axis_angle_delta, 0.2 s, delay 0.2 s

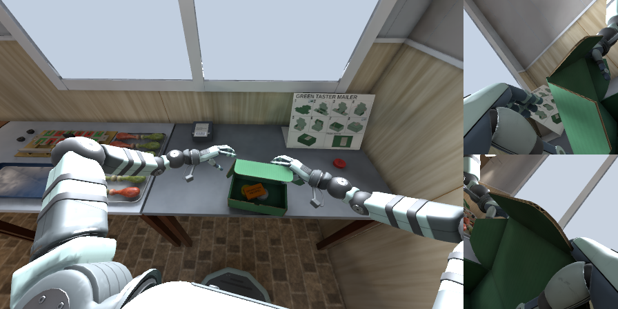R 523 -90 170, 18 69 -71, 45 58 68, 80, tips 12 -7 104, 18 87 105, 3 85 105, -11 86 102. L 531 122 171, 19 -70 -69, -45 56 -69, 72, tips 13 2 105, 18 -84 106, 3 -82 105, -10 -82 102. Base. Camera 130 17 696, 64 13 -76, 21 -98 0

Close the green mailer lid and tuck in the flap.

right position: 0.2 -0.9 1.9; rotation: 0.83 0.43 -0.34 0.4; gripper: 7.9; thumb: 0.0 0.0 0.0; index: 0.0 -0.3 0.1; middle: 0.0 0.0 0.0; ring: 0.0 0.0 0.0
left position: -4.5 3.7 0.7; rotation: 0.96 0.02 0.27 12.9; gripper: 6.8; thumb: 0.0 -0.5 -0.1; index: 0.0 0.8 0.0; middle: 0.0 0.7 0.0; ring: 0.0 0.6 0.0
base: 0.0 0.0 0.0
